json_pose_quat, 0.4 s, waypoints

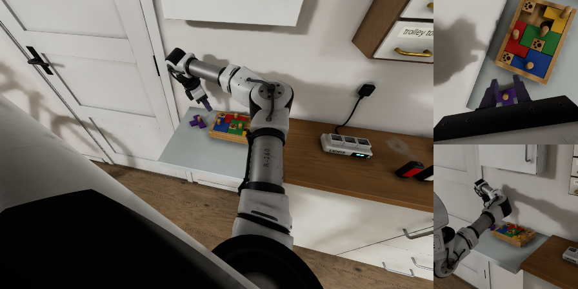R 731 400 96, 35 -28 -90, -63 -78 0, 32. Camera 236 42 522, 56 36 -75, 53 -85 0
{"arm": {"position": [0.731, 0.400, 0.096], "rotation": [0.074, 0.919, -0.323, 0.215], "gripper": 0.032}}

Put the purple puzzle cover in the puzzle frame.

{"arm": {"position": [0.709, 0.441, 0.058], "rotation": [0.062, 0.936, -0.253, 0.235]}}
